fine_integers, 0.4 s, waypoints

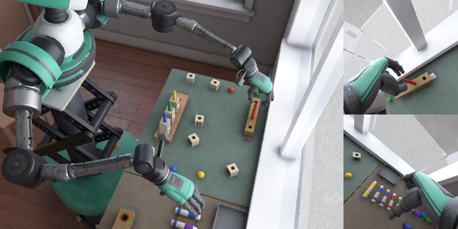R 602 -358 192, 0 -1 -100, 100 0 0, 96, tips 15 -12 123, 21 106 124, 4 106 125, -13 107 122, -28 104 102. L 762 148 142, 0 0 -100, -100 -1 0, 29, tips 15 -24 125, 24 -69 125, 7 -69 126, -10 -40 66, -21 -39 60. Base. Camera 708 -805 1157, -19 60 -78, 95 31 1
60187,-35764,19235,22157,22247,-89,9600,1499,-1204,12306,2111,10565,12424,397,10633,12532,-1253,10669,12162,-2814,10437,10222,76240,14785,14200,22238,-22125,-38,2936,1479,-2448,12454,2404,-6897,12536,665,-6871,12574,-977,-4049,6610,-2147,-3901,6001,0,0,0

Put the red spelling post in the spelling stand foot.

60167,-35787,19235,22158,22248,-88,9600,1492,-1200,12307,2112,10562,12425,393,10631,12533,-1256,10666,12164,-2815,10434,10224,76224,14813,11676,22250,-22136,-30,2781,1487,-2645,12453,2405,-6742,12536,665,-6668,12576,-979,-4016,6563,-2039,-3903,5971,0,-2,3
